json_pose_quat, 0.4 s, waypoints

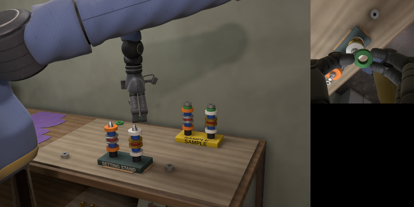R 532 -303 212, -1 0 -100, -81 -59 1, 29, tips 0 -26 158, 15 25 160, -15 26 160. Base. Camera -484 -818 612, 88 38 -29, 38 -92 -5
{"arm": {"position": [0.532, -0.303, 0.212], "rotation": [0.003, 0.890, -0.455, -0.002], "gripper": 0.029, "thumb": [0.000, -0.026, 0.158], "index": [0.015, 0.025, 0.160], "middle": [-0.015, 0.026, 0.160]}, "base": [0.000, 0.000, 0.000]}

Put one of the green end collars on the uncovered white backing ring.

{"arm": {"position": [0.545, -0.283, 0.197], "rotation": [0.000, 0.890, -0.455, -0.004], "gripper": 0.014, "thumb": [0.000, -0.019, 0.155], "index": [0.015, 0.016, 0.156], "middle": [-0.015, 0.020, 0.158]}}
